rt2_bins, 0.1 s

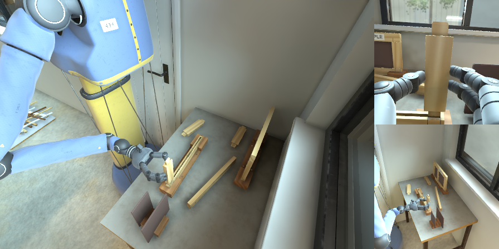R 575 -218 154, 99 14 1, 14 -99 0, 39, tips 0 -31 176, 15 31 177, -15 31 178. Base. Camera 922 -527 929, -42 55 -72, 79 62 2

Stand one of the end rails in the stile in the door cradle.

0 128 128 126 128 128 128 215 128 128 128 128 128 128 128 128 128 128 128 128
